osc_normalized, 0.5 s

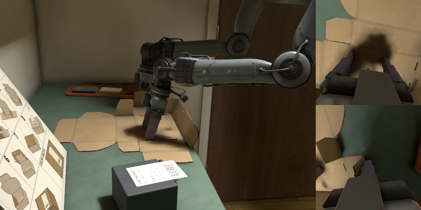R 523 -202 825, 22 17 -96, 0 -99 -17, 0. L 517 51 818, 27 0 -96, 0 -100 0, 90. Base. Camera 624 1017 1242, -13 -93 -33, -99 13 2

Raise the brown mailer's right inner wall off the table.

[-0.020, 0.108, 0.241, 0.085, -0.311, -0.062, 0.23, 0.000, 0.000, 0.000, 0.000, 0.000, 0.000, -0.92, 0.000, 0.000, 0.000]
